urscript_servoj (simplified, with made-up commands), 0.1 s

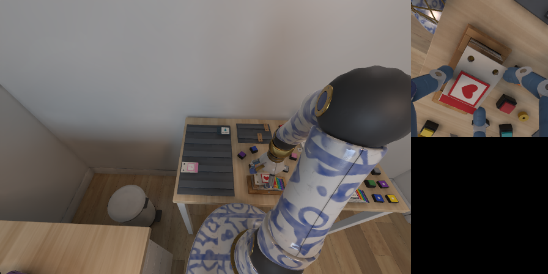R joints 16 16 0 138 0 27 -15, 350 -86 76, 0 0 -100, 100 -3 0, 68, tips 0 -45 147, 35 21 147, -35 21 147. Torso joints 545. Base. Camera 16 153 743, 62 1 -78, 2 -100 0
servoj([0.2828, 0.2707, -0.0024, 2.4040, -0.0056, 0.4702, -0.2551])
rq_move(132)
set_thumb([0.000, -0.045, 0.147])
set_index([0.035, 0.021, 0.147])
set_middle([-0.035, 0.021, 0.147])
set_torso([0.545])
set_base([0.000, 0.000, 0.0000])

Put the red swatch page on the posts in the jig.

servoj([0.2820, 0.2849, -0.0019, 2.4030, -0.0062, 0.4571, -0.2556])
rq_move(160)
set_thumb([0.000, -0.036, 0.146])
set_index([0.033, 0.015, 0.146])
set_middle([-0.034, 0.015, 0.146])
set_base([0.000, 0.000, 0.0001])
